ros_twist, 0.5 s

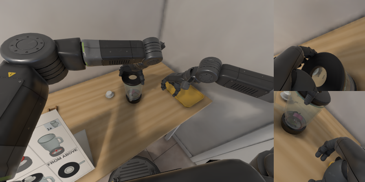R 404 -250 119, 0 0 -100, 86 51 0, 50, tips 15 14 125, 24 79 126, 6 79 126, -10 40 66, -21 39 60. L 483 -67 176, 5 -3 -100, -77 -64 -2, 96, tips 15 15 121, 21 -113 121, 4 -110 124, -12 -106 122, -28 -101 104. Base. Head -10 49. Camera 73 -16 544, 64 -11 -76, -17 -99 0

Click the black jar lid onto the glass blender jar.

right_twist: {linear: {x: -0.001, y: 0.000, z: 0.000}, angular: {x: 0.00, y: 0.00, z: 0.00}}
right_gripper: {position: 0.050}
right_thumb: {thumb_x: 0.000, thumb_y: 0.000, thumb_z: 0.000}
right_index: {index_x: 0.000, index_y: 0.000, index_z: 0.000}
right_middle: {middle_x: 0.000, middle_y: 0.000, middle_z: 0.000}
right_ring: {ring_x: 0.000, ring_y: 0.000, ring_z: 0.000}
right_little: {little_x: 0.000, little_y: 0.000, little_z: 0.000}
left_twist: {linear: {x: -0.003, y: -0.001, z: -0.030}, angular: {x: 0.00, y: 0.00, z: 0.00}}
left_gripper: {position: 0.095}
left_thumb: {thumb_x: -0.001, thumb_y: 0.004, thumb_z: -0.002}
left_index: {index_x: 0.000, index_y: 0.000, index_z: 0.000}
left_middle: {middle_x: 0.000, middle_y: 0.000, middle_z: 0.000}
left_ring: {ring_x: 0.000, ring_y: 0.000, ring_z: 0.000}
left_little: {little_x: 0.000, little_y: 0.000, little_z: 0.000}
cmd_vel: {linear: {x: 0.000, y: 0.000}, angular: {z: 0.000}}
head: {pan: 0.00, tilt: 0.00}
